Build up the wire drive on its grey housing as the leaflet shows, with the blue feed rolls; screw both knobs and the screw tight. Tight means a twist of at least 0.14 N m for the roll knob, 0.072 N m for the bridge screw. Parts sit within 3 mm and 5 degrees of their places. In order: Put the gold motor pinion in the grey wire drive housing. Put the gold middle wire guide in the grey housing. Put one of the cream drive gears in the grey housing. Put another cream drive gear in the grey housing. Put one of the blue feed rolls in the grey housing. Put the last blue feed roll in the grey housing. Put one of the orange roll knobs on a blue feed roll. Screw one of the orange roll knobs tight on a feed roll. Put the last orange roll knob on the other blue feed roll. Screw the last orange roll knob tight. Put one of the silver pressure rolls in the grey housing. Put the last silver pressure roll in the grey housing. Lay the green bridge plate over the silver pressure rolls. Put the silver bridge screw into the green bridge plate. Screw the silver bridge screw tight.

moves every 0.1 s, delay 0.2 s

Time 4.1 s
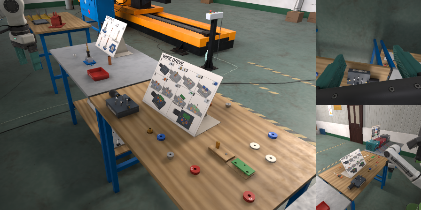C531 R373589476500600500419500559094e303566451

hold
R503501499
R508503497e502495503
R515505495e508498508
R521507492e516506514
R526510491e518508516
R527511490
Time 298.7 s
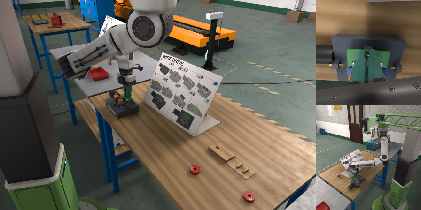C531 R462655532500600501565500424007e422580461

R500500499499552501500
R500500499500553501500e496484508
R500500500499552500500
R500500500499552500500
R500500500500552500500e498486508
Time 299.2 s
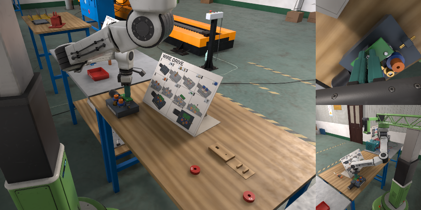C531 R462655532500600500481500402007e420572465

R500500500500552500500
R500500500500552500500
R500500500499552500500
R500500500499552500500e499487507
R500500500500552500500
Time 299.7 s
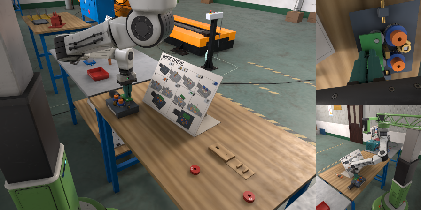C531 R462655532500600500413500451007e419567467

R500500500500553500500
R500500500500553500500e500490506
R500500500500552500500
R500500500500552500500
R500500500500552500500e501491506
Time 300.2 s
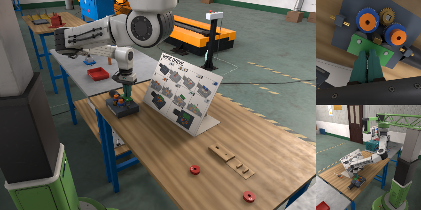C531 R462655532500600500415500553007e419560471

R500500500500552500500
R500500500500552500500
R500500500500552500500
R500500500500552500500e501492505
R500500499500552500500
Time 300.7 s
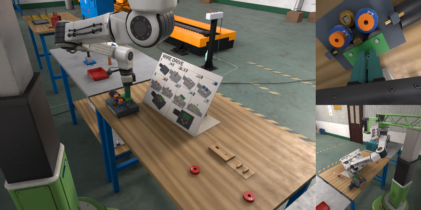C531 R462655532500600500495500600007e419557474

R500500499500552500500
R500500499500553500500
R500500499499553500500e502495505
R500500499499552500500
R500500499499552500500
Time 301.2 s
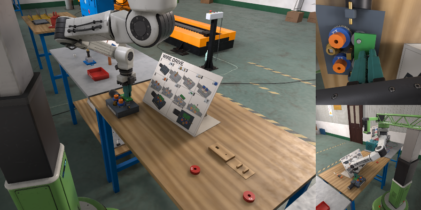C531 R462655532500600500580499561007e420553476

R500500499500550500500e501493504
R500500499500542500500
R500500499500532500500
R500500499499518500500
hold
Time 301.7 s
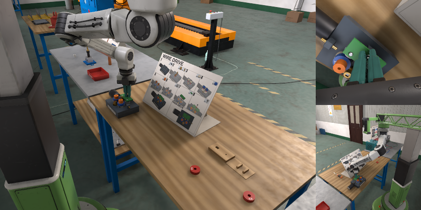C531 R462655532500600500599500485007e420551477

hold
hold
R500500499500500500514
R500500499500500500506
hold
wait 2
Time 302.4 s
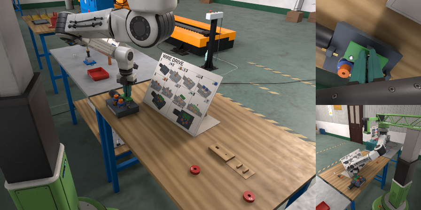C531 R462655532500600500595500469007e420551477

hold
R500500500500492500500
R500500500500479500500
R499500500500466500500
R499500501500456500500e500502499
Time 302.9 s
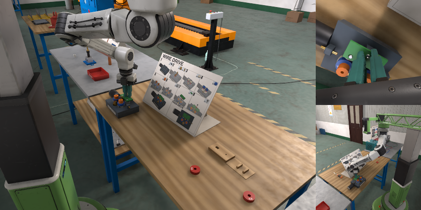C531 R462656532500600500598500483013e420552477

R500499501500450501500
R501499500500448501500
R501500500501448500500
R500500500501448500500e499505497
R499500500500448500500
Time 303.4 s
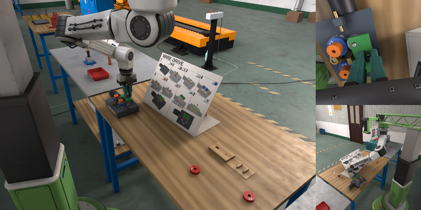C531 R462656532500600500575500566013e420554475

R500499500500448500500
R500500499500448500500e499506496
R501500499500448500500
R500500500500448501500
R499500500500448501500e500506497
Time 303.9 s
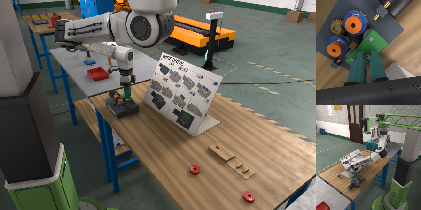C531 R462656532501600500489500599013e419557473

R500500500501447500500
R500499500501447500500e499505496
R500500500500448500500
R500500500500448500500
R500500500500448500500
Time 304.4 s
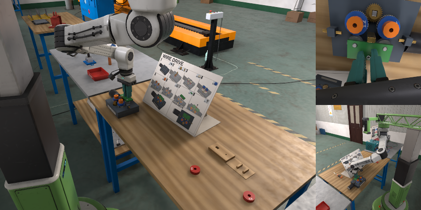C531 R462655532500600500412500547013e419561471

R500500500500448500500e500508495
R500500500500448500500
R500500500500448500500
R500499500500448500500e501510494
R500500500501448500500
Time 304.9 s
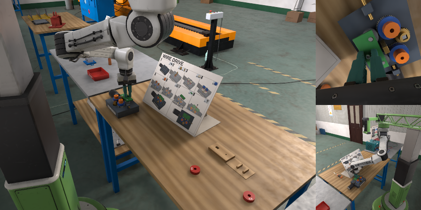C531 R462656532500600500411500454013e419567468

R500500500501448501500
R501500499500448500500e502512494
R501499500500448500500
R500500500500448500500
R500500500500448500500e503514493
